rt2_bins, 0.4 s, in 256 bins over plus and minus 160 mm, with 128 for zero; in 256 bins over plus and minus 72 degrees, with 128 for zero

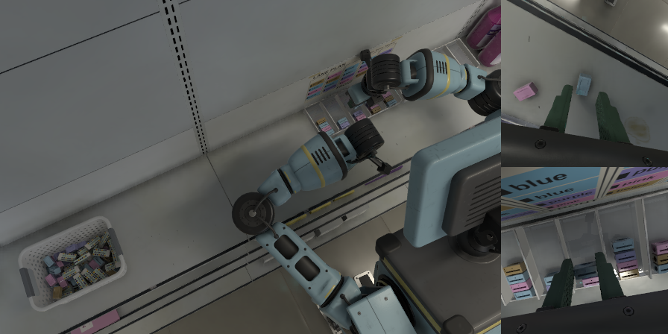R 564 -67 1054, 17 0 -99, 2 -100 0, 28. L 406 69 1046, 1 -1 -100, -25 97 -1, 31. Base. Camera 177 485 2136, 30 -16 -94, -44 -90 1

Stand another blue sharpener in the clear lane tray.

0 126 128 107 128 128 128 202 127 127 108 128 128 128 184 128 128 128
